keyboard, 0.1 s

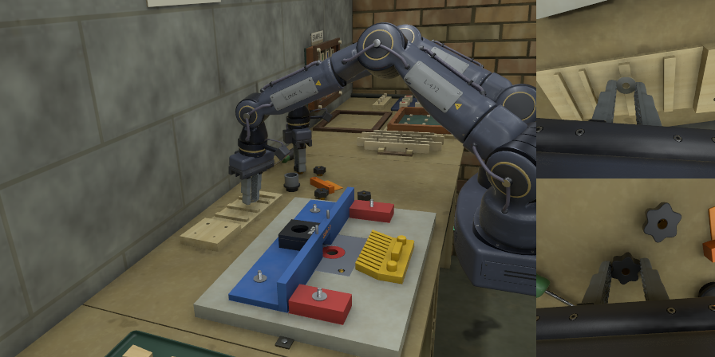R 66 478 1367, 0 100 0, 22 0 -98, 34. L -71 458 1095, -11 99 9, -66 0 -75, 21. Base. Camera 503, -2 35 94, 100 6 0

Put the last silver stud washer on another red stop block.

R> x34 L> d15 r11 s6 x21
